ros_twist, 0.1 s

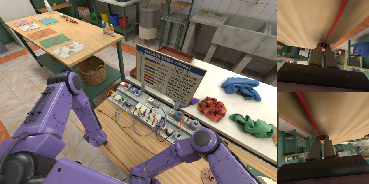R 128 -107 20, -26 -73 -63, 94 -34 0, 12. L 323 443 21, 24 69 -68, -94 33 0, 12. Base. Camera 124 25 801, 62 21 -76, 32 -95 0

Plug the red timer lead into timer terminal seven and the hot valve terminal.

right_twist: {linear: {x: 0.022, y: 0.029, z: 0.124}, angular: {x: 0.02, y: -0.08, z: -0.08}}
right_gripper: {position: 0.000}
left_twist: {linear: {x: 0.007, y: -0.020, z: 0.125}, angular: {x: -0.17, y: -0.06, z: 0.08}}
left_gripper: {position: 0.000}
cmd_vel: {linear: {x: 0.000, y: 0.000}, angular: {z: 0.00}}
